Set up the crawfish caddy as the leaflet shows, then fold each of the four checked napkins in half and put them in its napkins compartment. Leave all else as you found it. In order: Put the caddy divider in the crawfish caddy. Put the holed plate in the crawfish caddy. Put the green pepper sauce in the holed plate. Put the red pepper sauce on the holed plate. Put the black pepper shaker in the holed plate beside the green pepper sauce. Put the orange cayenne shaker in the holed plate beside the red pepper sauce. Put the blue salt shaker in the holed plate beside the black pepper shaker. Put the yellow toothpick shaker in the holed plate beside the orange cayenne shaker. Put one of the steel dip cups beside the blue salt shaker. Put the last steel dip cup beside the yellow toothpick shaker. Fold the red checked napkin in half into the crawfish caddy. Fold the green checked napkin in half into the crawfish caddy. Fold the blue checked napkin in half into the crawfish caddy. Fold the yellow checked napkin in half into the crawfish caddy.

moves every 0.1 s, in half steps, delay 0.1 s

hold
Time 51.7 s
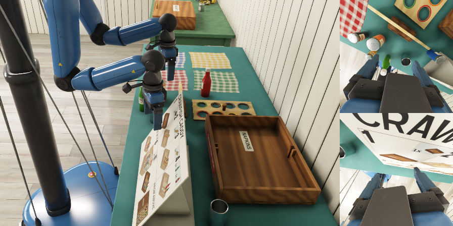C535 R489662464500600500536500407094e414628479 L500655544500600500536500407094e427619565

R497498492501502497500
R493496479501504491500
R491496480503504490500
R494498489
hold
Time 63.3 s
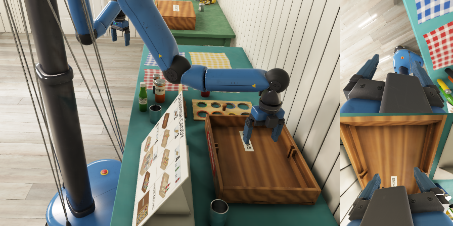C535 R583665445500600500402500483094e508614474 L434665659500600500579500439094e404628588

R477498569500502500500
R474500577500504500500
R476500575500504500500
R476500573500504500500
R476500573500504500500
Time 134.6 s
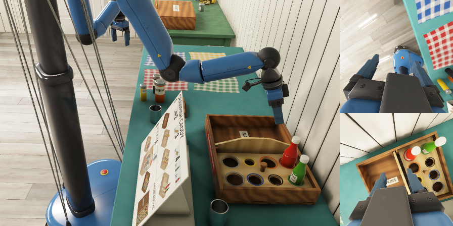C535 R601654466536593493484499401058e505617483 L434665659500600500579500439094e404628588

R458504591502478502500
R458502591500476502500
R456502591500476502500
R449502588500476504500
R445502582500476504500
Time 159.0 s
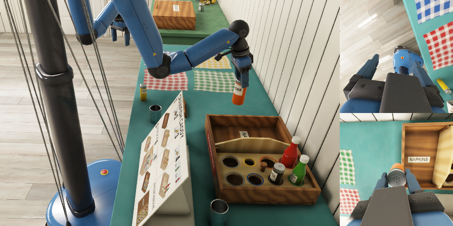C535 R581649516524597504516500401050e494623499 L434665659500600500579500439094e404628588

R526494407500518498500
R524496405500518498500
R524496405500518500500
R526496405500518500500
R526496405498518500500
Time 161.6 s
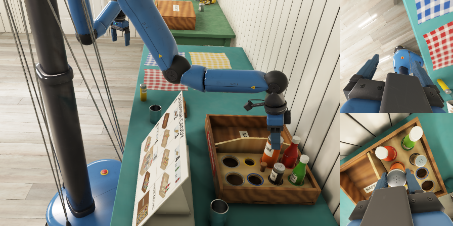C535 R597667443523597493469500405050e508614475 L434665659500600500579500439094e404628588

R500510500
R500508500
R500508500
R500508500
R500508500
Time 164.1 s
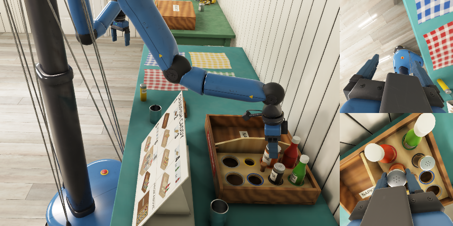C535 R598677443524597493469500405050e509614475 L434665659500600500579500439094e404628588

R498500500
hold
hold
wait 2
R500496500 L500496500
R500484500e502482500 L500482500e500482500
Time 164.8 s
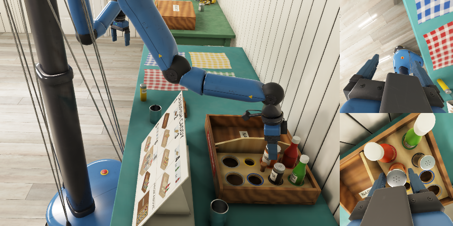C535 R597677443524597493469500405064e508614475 L434665659500600500579500439094e404628588

R500468500e502464500 L500466500e500464500
R500458500e502456500 L500460500e500458500
R498460500e500460500 L498462500e500460498
R498472500e500470500 L498472500e500470498
R500488500
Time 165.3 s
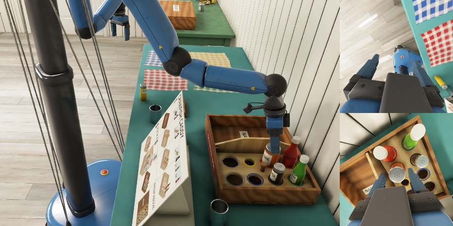C535 R597668443524597493469500405064e508606475 L434656659500600500579500439094e404620588

R500498500
hold
hold
L500498500
R496498502
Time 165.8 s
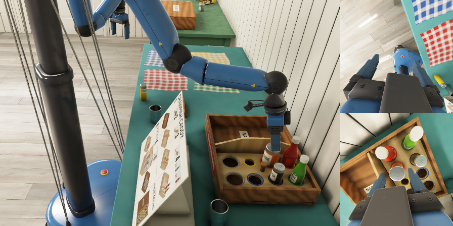C535 R597667444523597493469500405064e508604475 L434655659500600500579500439094e404618588

R486490516498506500500
R472482535498510502500
R458476557500516500500
R447476568500520500500
R447484570500526500500
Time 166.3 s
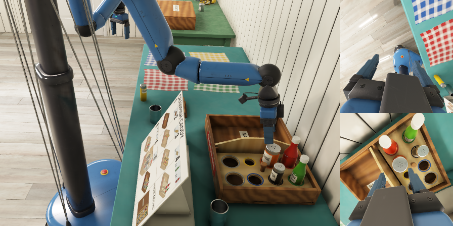C535 R591663451523597490462500408064e502609480 L434655659500600500579500439094e404618588

R453494565500530500500
R457502563500530502500
R458504561500530502500
R458504561500530500500
R458504563502530500500
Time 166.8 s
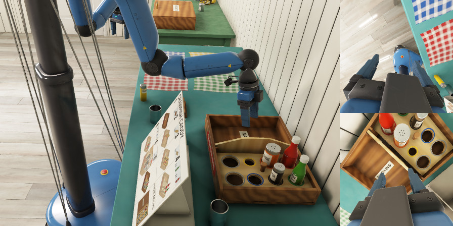C535 R578662469519597484438499421064e488615488 L434655659500600500579500439094e404618588

R457504563502530500500
R456504561500530500500
R456504561500530500500
R458504561500530500500
R456506555500530500500
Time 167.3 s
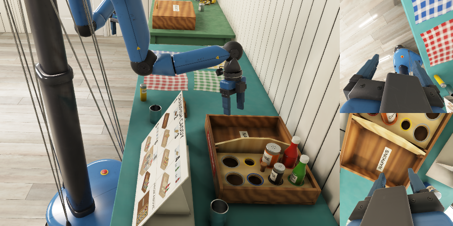C535 R566663487514597479418500443064e479617493 L434655659500600500579500439094e404618588

R451506546500530500500
R447506534500528500500
R442508524500530500500
R439510517500530500500
R439510513498530500500
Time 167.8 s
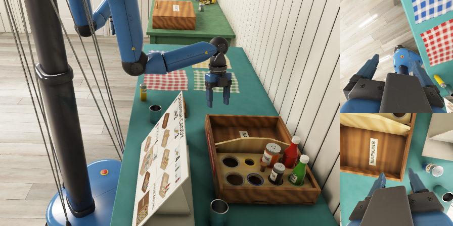C535 R552665499508597475405500469064e470618494 L434655659500600500579500439094e404618588

R439510511498530500500
R439510511500530500500
R439510511500530500500
R436510505498528500500
R428514488498526502500
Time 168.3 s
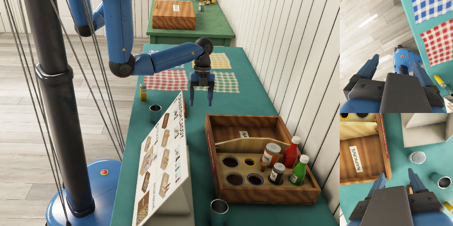C535 R535667502501596473400500498064e459619490 L434655659500600500579500439094e404618588

R427518474500524502500
R440516468500518500500
R457512472500510500500
R478506486500504500500
hold
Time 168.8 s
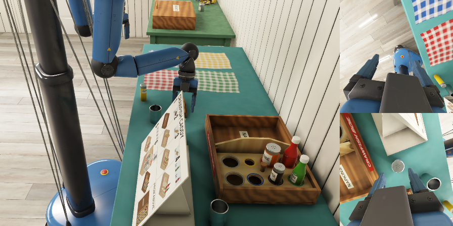C535 R518671496495596473401500517064e445617485 L433655659500600500579500439094e404618588

hold
hold
hold
hold
R498508496
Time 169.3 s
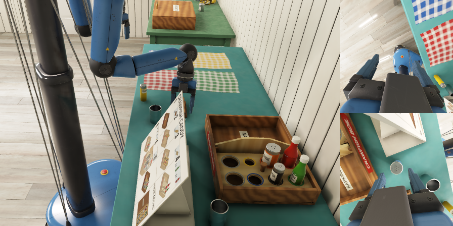C535 R517672496495596472402500517064e445617485 L434655659500600500579500439094e404618588

R497518494
R499526490
R499532488
R497534488
R497534490
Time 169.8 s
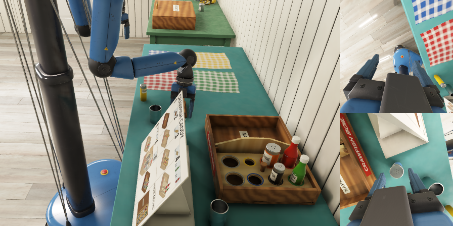C535 R517677494495596472402500518064e444616486 L434655659500600500579500439094e404618588

R497526492
R497518494
R500510496
hold
hold
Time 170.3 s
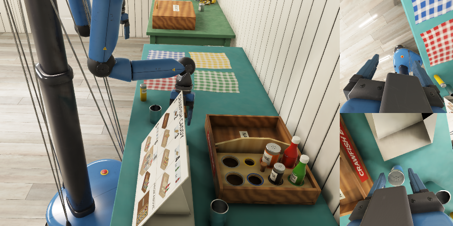C535 R516684492495596472402500517064e443616486 L434655659500600500579500439094e404618588

R500498500500500500460
R500498500500500500460
R500500500500500500460
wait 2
R500500500500500500460
R500500500500500500490
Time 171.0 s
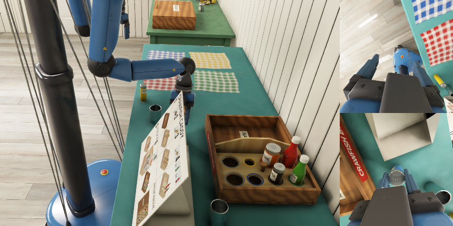C535 R516684492495596472402500517042e443616486 L434655659500600500579500439094e404618588

R500500500500500500490
R500500500500500500490
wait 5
R500478502
R504452504500498500500
R517432506500494500500
R531422509500490500500
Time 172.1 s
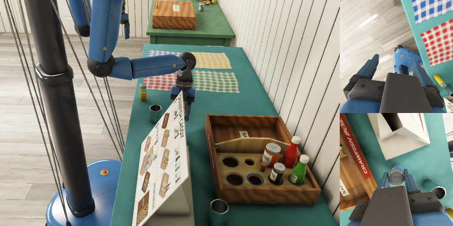C535 R517677492495596472401500516042e443616486 L434655659500600500579500439094e404618588

R551428511500480500500
R570440511500472500500
R577454504500470502500
R576466496500470500500
R575474488500470498500
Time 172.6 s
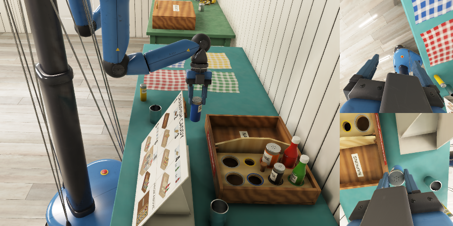C535 R534660494501596473400499493042e456618490 L434655659500600500579500439094e404618588

R573480482500470500500
R572482480500470500500
R572482482500470498500
R574482482500470498500
R572484478500470500500
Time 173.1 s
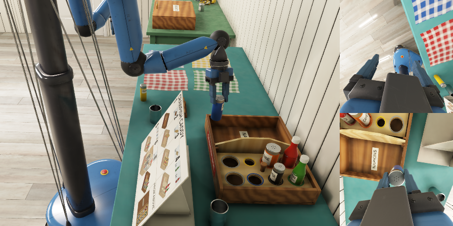C535 R555655489510596474407500464042e471618493 L434655659500600500579500439094e404618588

R564486463500470500500
R555488446500470498500
R544490425500470498500
R535492410500472500500
R532494406500472500500
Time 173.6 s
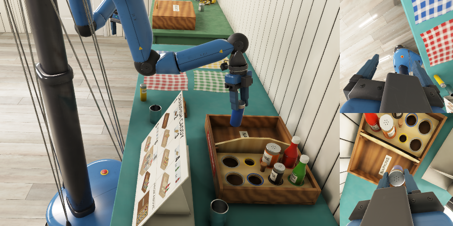C535 R570652474516596479421500439042e483616491 L434655659500600500579500439094e404618588

R532496404498472498500
R528498404498474498500
R522498405500478500500
R514502402500480500500
R509504400498482498500
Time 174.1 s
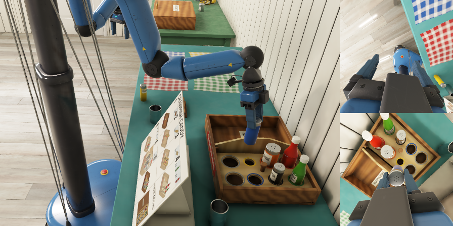C535 R578652447521596483438500422042e491614483 L434655659500600500579500439094e404618588

R505506401498484500500
R506512405500486500500
R504538427500490500500
R503564453498494500500
R500566480498496498500 L500500500
